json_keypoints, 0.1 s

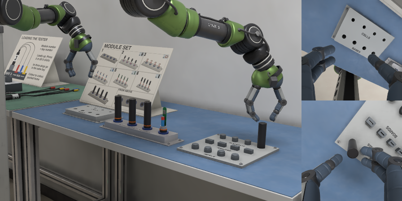R 594 -429 107, 0 0 -100, -72 70 1, 33, tips 0 -26 146, 12 25 146, -12 25 146. L 485 299 167, 1 1 -100, 43 -90 0, 60, tips 0 39 146, 12 -38 147, -12 -38 147. Base. Camera -533 -1002 388, 72 66 -20, 68 -73 2
{"right": {"points": [594.5, -429.2, 226.8, 613.2, -447.3, 106.7, 574.8, -410.0, 107.0], "thumb": [0.0, -25.9, 145.6], "index": [11.5, 24.8, 146.4], "middle": [-11.5, 24.7, 146.2]}, "left": {"points": [483.3, 297.8, 287.3, 501.9, 263.1, 167.2, 467.2, 335.0, 167.5], "thumb": [0.0, 38.9, 145.6], "index": [11.5, -38.1, 146.8], "middle": [-11.5, -38.0, 146.6]}, "base": [0.0, 0.0, 0.000]}

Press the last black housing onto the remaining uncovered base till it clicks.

{"right": {"points": [594.5, -429.4, 222.2, 613.2, -447.5, 102.1, 574.9, -410.1, 102.4], "thumb": [0.0, -25.9, 145.5], "index": [11.5, 24.8, 146.3], "middle": [-11.5, 24.7, 146.1]}, "left": {"points": [483.6, 297.7, 287.3, 502.3, 262.8, 167.1, 467.5, 335.0, 167.5], "thumb": [0.0, 38.7, 145.4], "index": [11.5, -38.5, 146.7], "middle": [-11.5, -37.3, 146.9]}, "base": [0.2, 0.1, 0.000]}
